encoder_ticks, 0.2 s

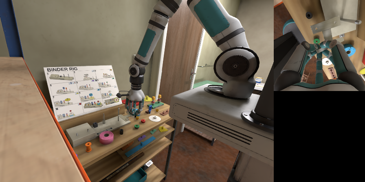R joints -15 31 128 -1 22 90, 446 101 103, -1 -1 -100, 26 -96 1, 12, tips 0 -13 146, 17 -7 145, 9 15 145, -7 10 146, -13 -5 145. Torso joints 784. Base. Camera -32 563 458, 68 -66 -31, -68 -73 7
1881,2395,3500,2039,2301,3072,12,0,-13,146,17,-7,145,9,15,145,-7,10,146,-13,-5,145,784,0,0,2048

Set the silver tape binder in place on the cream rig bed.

1810,2412,3450,2065,2338,2898,0,-1,-5,141,11,0,142,9,7,142,-4,-3,138,-6,-3,141,784,0,0,2048
